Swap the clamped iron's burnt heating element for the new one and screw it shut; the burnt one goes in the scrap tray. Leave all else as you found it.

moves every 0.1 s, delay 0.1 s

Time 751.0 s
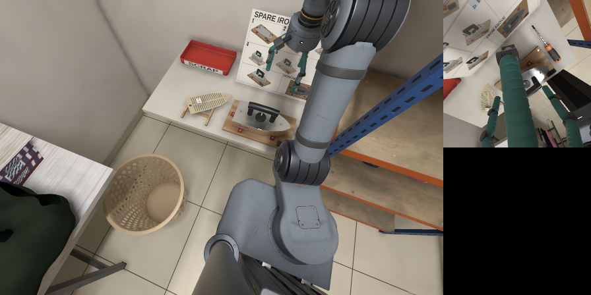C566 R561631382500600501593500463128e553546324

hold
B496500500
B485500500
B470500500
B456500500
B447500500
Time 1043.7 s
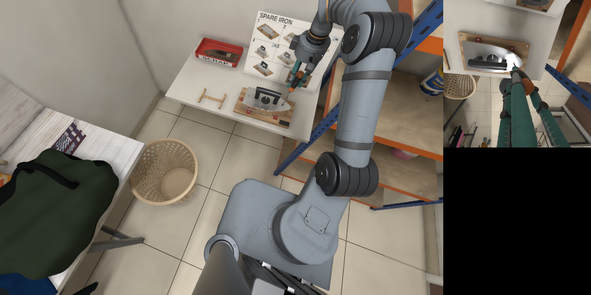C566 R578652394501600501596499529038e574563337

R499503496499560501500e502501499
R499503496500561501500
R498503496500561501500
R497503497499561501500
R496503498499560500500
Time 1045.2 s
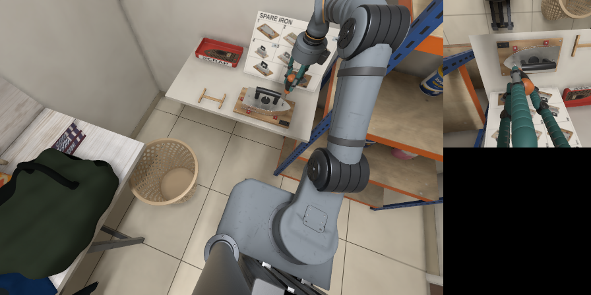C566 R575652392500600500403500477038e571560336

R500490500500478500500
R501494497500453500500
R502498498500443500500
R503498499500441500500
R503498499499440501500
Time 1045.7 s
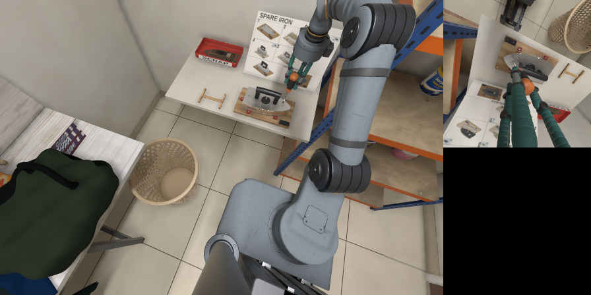C566 R575649391501600500438501422038e571559335

R502498499499440501500
R503498501500440500500
R503498502500440500500
R502498502500440501500
R502498502500440501500
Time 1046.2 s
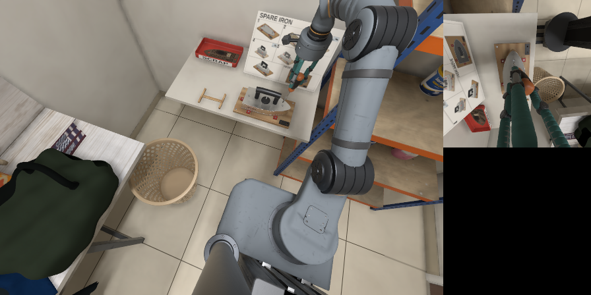C566 R577648392501600500544500410038e573560335

R502498503500440500500
R501498503500440500500
R499499503499440500500
R499499504500440500500
R499498504500440500500
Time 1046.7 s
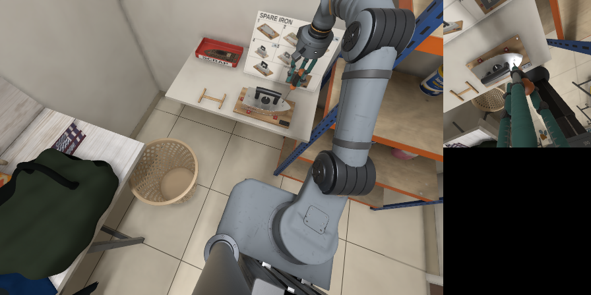C566 R577647393501600500599499512038e574562336

R499497503500440500500
R497498503499440500500
R496499503499440500500
R496499502500440500500
R497498501500440501500e501503499
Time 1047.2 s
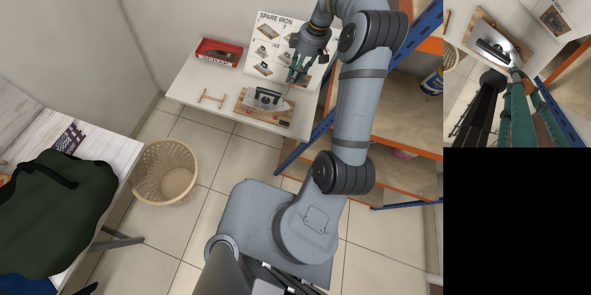C566 R576646395501600500543500590038e573563337

R497497499500440501500
R497498499500444500500
R497499500500465500500
hold
hold
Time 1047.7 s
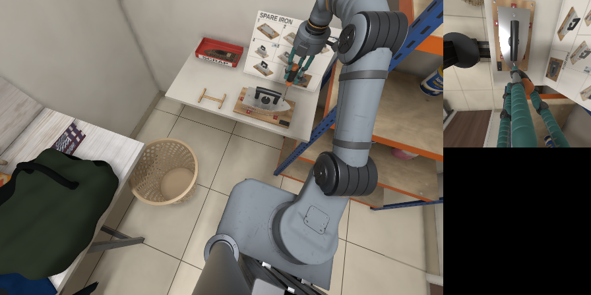C566 R575645395500600500458500591038e573563337

R501499500500500500500
hold
R500500500
hold
R500500500
hold
R502506499
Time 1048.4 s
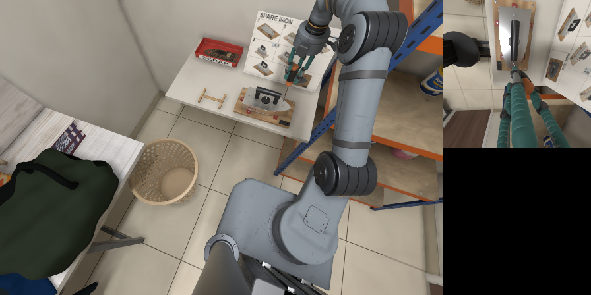C566 R575645395500600500458500591038e573563337

R504515497
R504516497
R502510499
R499507500
R499506500500501500500
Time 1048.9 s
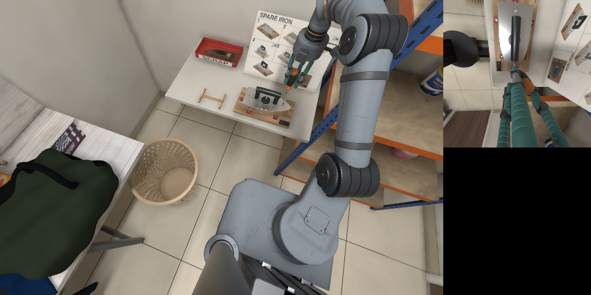C566 R576651394500600500458500591038e574565337

R501504500500518500500
R503503500500541500500
R504503500500555500500
R504503500499559499500e502503501
R503503499499560500500
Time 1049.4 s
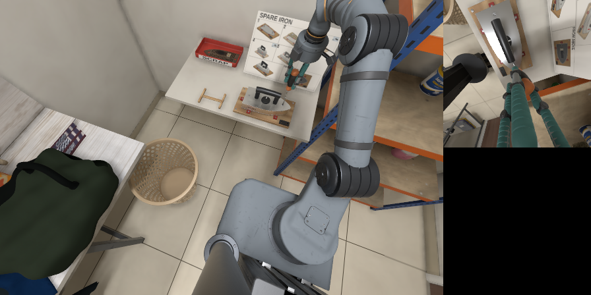C566 R577652395500600501518499598038e575565337

R503503498499560500500
R503503497500560500500
R502503496499559500500
R500503496499559501500
R499503496499560501500
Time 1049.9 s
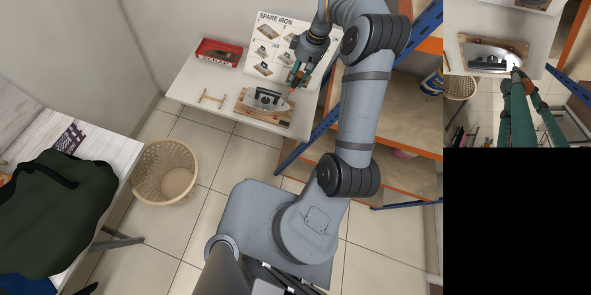C566 R579653394501600501592499538038e575564337

R499503496500560500500
R498503496500560500500
R498503496500559501500
R497503497500559501500e501501499
R496504498499560501500
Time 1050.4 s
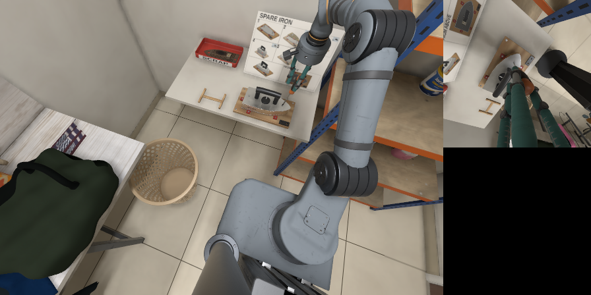C566 R578653392501600501576500435038e574561336

R496504498500560501500
R495504499500560501500
R495504500500559501500
R495504501500559501500
R495504502500559501500
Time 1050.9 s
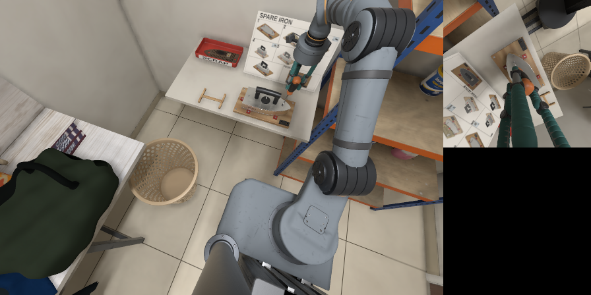C566 R577652391501600500465501406038e573560336

R496504502500542501500
R498504502500519501500
hold
hold
hold
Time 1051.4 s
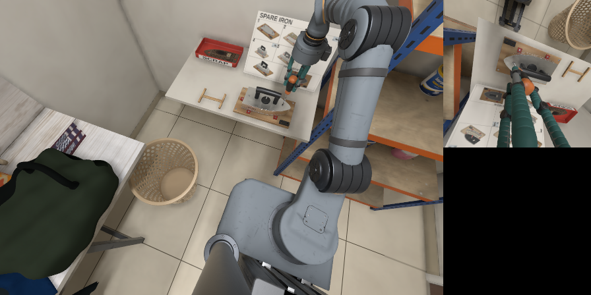C566 R576652392501600499425500434038e572561337

hold
R498503502501524500500
R498504504501549500500
R498503505501559500500
R499503505501556500500
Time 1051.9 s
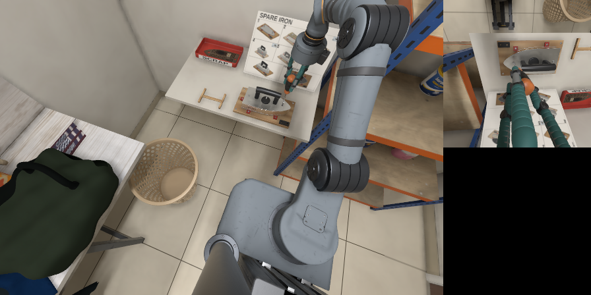C566 R575653392501600499403500475038e571560337

R500503503501535500500
R500503501501514500500
hold
hold
hold
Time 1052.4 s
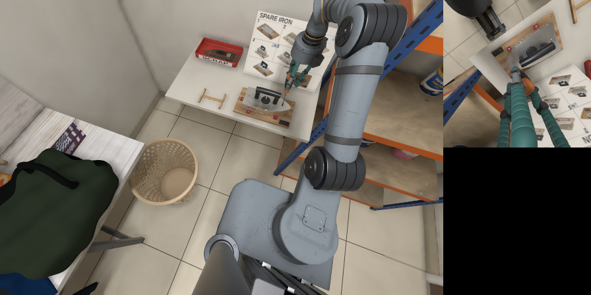C566 R575653393501600500401501517038e570560338

hold
hold
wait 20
R501502501
Re496498502
Re492496503
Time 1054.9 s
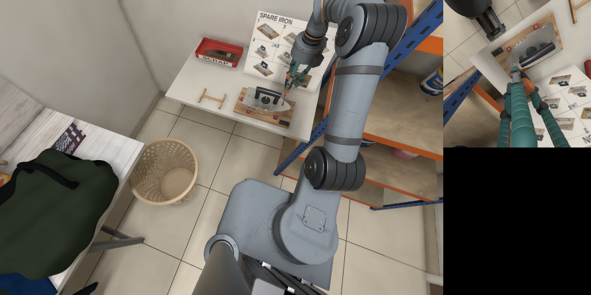C566 R575653393500600500401500517038e569560338

Re490496503
Re489497502
Re490498502
Re490499502
Re489500502
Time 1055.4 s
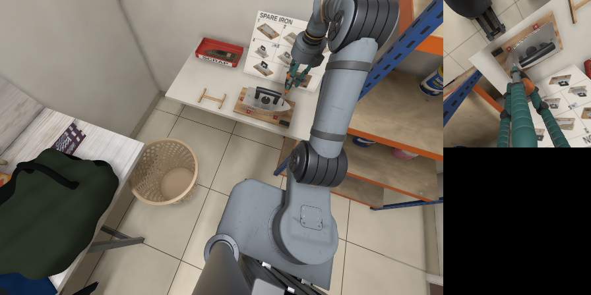C566 R575653393500600500401500517038e566559339

Re489501502
R500502501e489502501
Re490503501
R500500501500498500500
R500494501501495500500e495499498
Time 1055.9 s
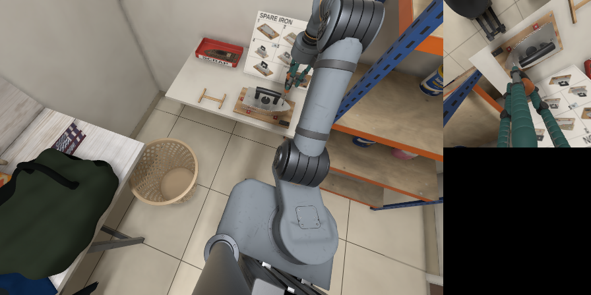C566 R575653393500600499401500517038e561560340

R502486500502491500500
R504479497505487499500
R507480492508481498500
R512486488513473497500
R517493486517467496500
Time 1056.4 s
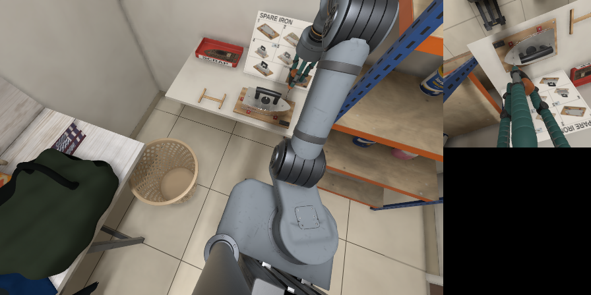C566 R577645391501600510400502491038e559554333

R520498486518465496500
R522501487517468496500
R520504490515475496500e527489475
R517506492513480496500
R515506492512482497500
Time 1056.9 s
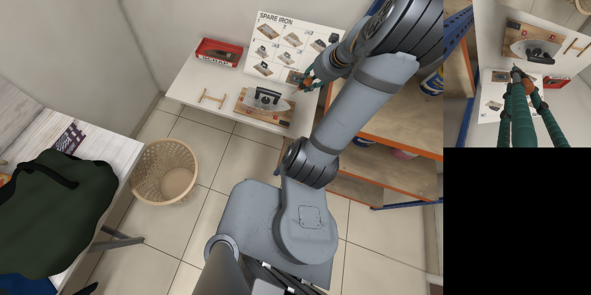C566 R587645384497592540420522443038e566542314

R513505493512484497500
R512506495511486496500
R512507496511488496500
R511507496511489496500
R511507496511490495500
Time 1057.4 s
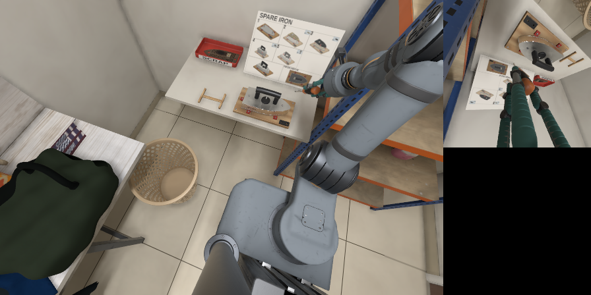C566 R595649380490581558441542431038e581542309

R510508496512491494500
R510510497514492493500e518513508
R510512497515492491500e521518509
R509514497515493490500e525523507
R509515497515495489500e527530505
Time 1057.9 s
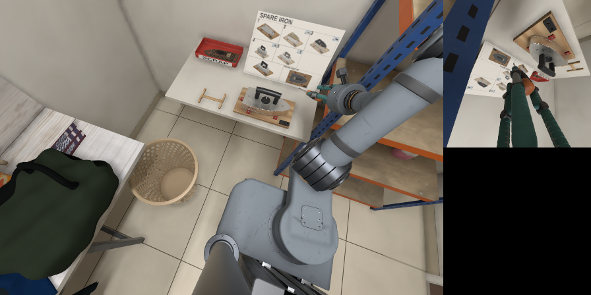C566 R600654378490567574456564436038e590548312

R506519498517497487500e528542504
R503524499519500484500
R502528501519503482500
R501534504518506479500
R498540506517509477500
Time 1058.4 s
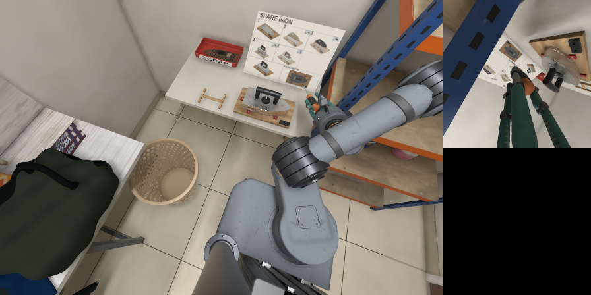C566 R602669379508537593482592465038e605584315

R500544507512508482500
R507544509505504492500
R513540509
R512536507
R507530505
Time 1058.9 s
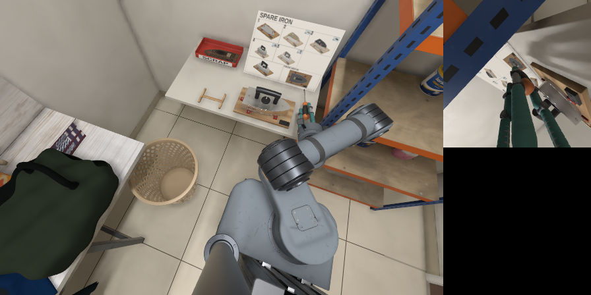C566 R605689383519523595495597477038e602613318

R503523504e487518497
R503517502
R501511500
R501508500
R501506501
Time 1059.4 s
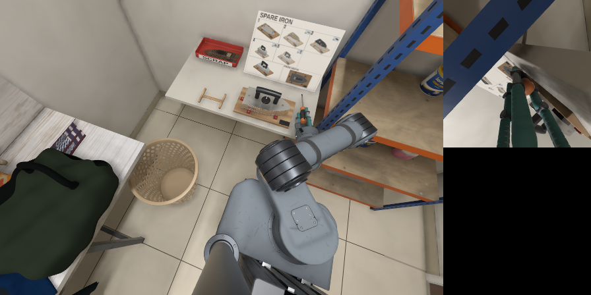C566 R606700384519524595495597477038e599623318

R500505500
hold
hold
hold
hold
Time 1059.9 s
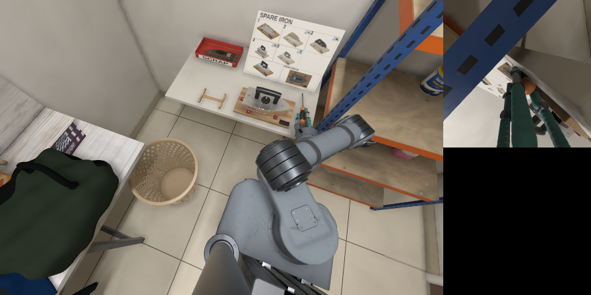C566 R607701384520523595495597477038e599625318

hold
R499500500499500500509
R499500500499500500510
R500499500499500500505
R500498500500500500509
R500498500
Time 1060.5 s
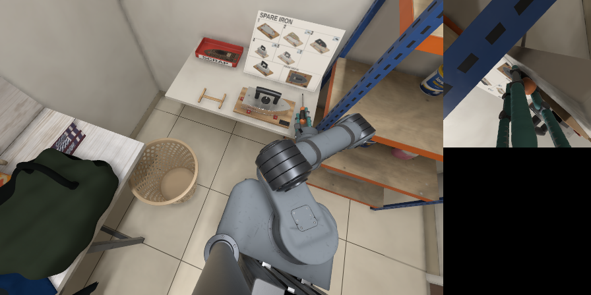C566 R607700384520524595496597476043e599625318

R500496499500500500513
R499488497
R498479495
R495469490
R492463486500500500534
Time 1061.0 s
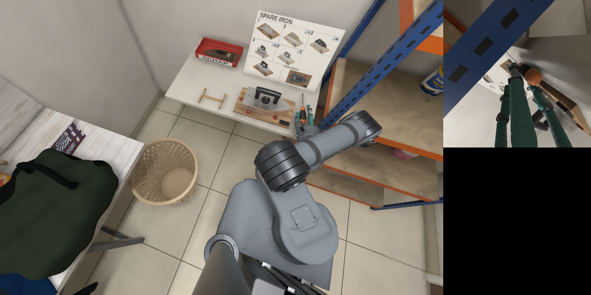C566 R606694382520524595496597476056e599619317

R488463481
R485466478
R484472478
R484477480
R487482483
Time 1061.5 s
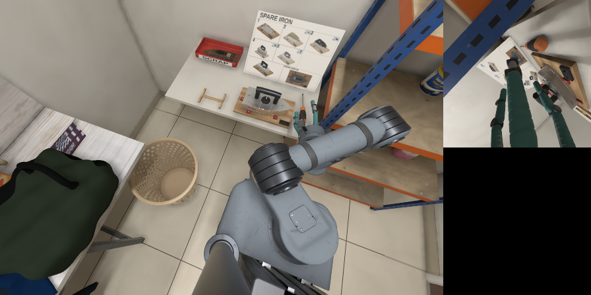C566 R598675370521525595495597475090e599600306

R490486487
R494492493
hold
hold
hold
